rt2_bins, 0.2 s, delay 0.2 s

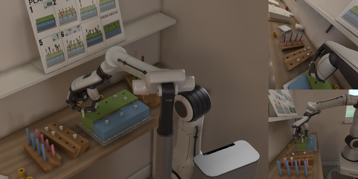R 498 232 128, -6 10 -99, 60 80 4, 1, tips 25 50 154, 26 80 156, 9 64 89, -15 61 79, -31 60 72. Base. Camera -924 670 1292, 74 -35 -58, -43 -90 0

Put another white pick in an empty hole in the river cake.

0 146 106 126 128 128 128 255 128 128 128 128 128 128 128 128 128 128 128 128 128 128 128 128 128 128
